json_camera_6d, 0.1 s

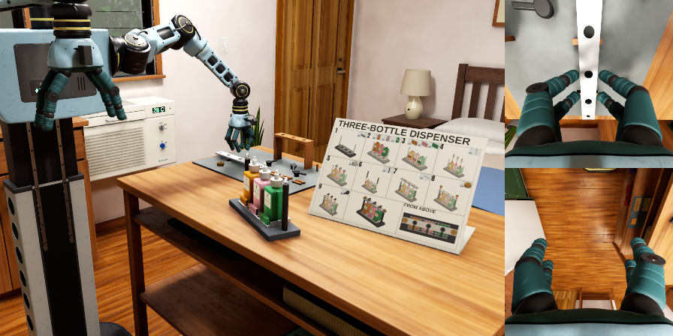R -301 -91 816, -1 95 31, 74 -20 64, 112, tips 19 -66 131, 19 66 131, -19 66 131, -19 -66 131. L -48 -82 1796, -1 95 31, -74 20 -64, 26, tips 18 21 131, 19 -21 131, -19 -21 131, -19 21 131. Base. Camera 548, 1 -95 -31
{"right": {"position": [-0.301, -0.091, 0.816], "rotation": [-0.671, -0.232, 0.704, 0.741, -0.200, 0.641], "gripper": 0.112, "thumb": [0.019, -0.066, 0.131], "index": [0.019, 0.066, 0.131], "middle": [-0.019, 0.066, 0.131], "ring": [-0.019, -0.066, 0.131]}, "left": {"position": [-0.048, -0.082, 1.796], "rotation": [0.671, 0.231, -0.705, -0.742, 0.200, -0.640], "gripper": 0.026, "thumb": [0.018, 0.021, 0.131], "index": [0.019, -0.021, 0.131], "middle": [-0.019, -0.021, 0.131], "ring": [-0.019, 0.021, 0.131]}, "base": [0.000, 0.000, 0.000]}

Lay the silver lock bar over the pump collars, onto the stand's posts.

{"right": {"position": [-0.300, -0.091, 0.816], "rotation": [-0.671, -0.231, 0.704, 0.741, -0.200, 0.641], "gripper": 0.112, "thumb": [0.019, -0.066, 0.131], "index": [0.019, 0.066, 0.131], "middle": [-0.019, 0.066, 0.131], "ring": [-0.019, -0.066, 0.131]}, "left": {"position": [-0.047, -0.080, 1.798], "rotation": [0.670, 0.232, -0.705, -0.742, 0.202, -0.639], "gripper": 0.027, "thumb": [0.018, 0.022, 0.131], "index": [0.019, -0.022, 0.131], "middle": [-0.019, -0.022, 0.131], "ring": [-0.019, 0.022, 0.131]}, "base": [0.000, 0.000, 0.000]}
